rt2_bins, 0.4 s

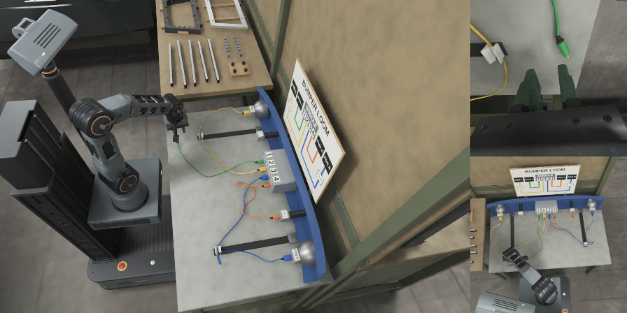R 287 246 77, 3 17 -98, -98 -16 -6, 28. Base. Camera 401 -647 1092, 10 57 -81, 99 -13 3

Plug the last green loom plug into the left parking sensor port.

0 114 121 121 125 137 138 180 128 128 128
